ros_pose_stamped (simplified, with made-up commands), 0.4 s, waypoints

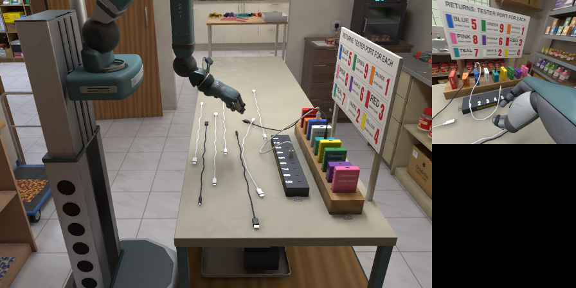R 489 -4 184, 38 42 -83, 74 -67 0, 11, tips 15 28 124, 15 65 125, 6 43 75. Base. Camera 414 -1160 639, 0 89 -45, 100 -1 -1
pose: {position: {x: 0.4887, y: -0.0042, z: 0.1837}, orientation: {x: -0.873, y: -0.387, z: -0.269, w: 0.121}}
gripper: {position: 0.0109}
thumb: {thumb_x: 0.0151, thumb_y: 0.0283, thumb_z: 0.1241}
index: {index_x: 0.0152, index_y: 0.0651, index_z: 0.1251}
middle: {middle_x: 0.0064, middle_y: 0.0432, middle_z: 0.0747}
base: {forward: 0.0000, left: 0.0000, turn_left: 0.000}

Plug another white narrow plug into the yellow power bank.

pose: {position: {x: 0.5303, y: 0.1346, z: 0.2168}, orientation: {x: -0.808, y: -0.498, z: -0.269, w: 0.167}}
gripper: {position: 0.0110}
thumb: {thumb_x: 0.0152, thumb_y: 0.0282, thumb_z: 0.1241}
index: {index_x: 0.0157, index_y: 0.0651, index_z: 0.1253}
base: {forward: 0.0000, left: 0.0000, turn_left: -0.001}
